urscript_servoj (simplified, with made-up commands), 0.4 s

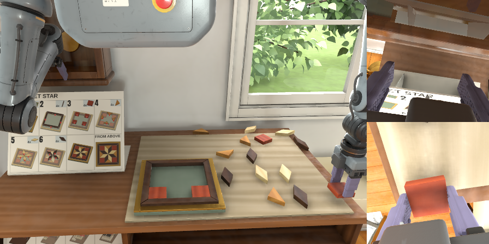R joints -6 91 -98 96 14 -5 -3, -31 -586 62, 1 0 -100, 100 3 1, 53. L joints -18 14 8 144 84 -105 -77, 336 380 323, 56 0 -83, 0 -100 0, 94. Torso joints 567. Base. Camera -678 -65 595, 90 -5 -42, -5 -100 0
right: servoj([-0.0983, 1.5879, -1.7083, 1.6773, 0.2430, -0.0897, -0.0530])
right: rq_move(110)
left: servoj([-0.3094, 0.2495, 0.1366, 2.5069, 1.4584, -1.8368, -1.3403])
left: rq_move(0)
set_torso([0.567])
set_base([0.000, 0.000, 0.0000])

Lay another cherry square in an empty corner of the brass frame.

right: servoj([-0.0691, 1.6211, -1.6558, 1.9248, 0.1689, -0.3024, -0.0752])
right: rq_move(137)
left: servoj([-0.3095, 0.2506, 0.1376, 2.5069, 1.4579, -1.8377, -1.3397])
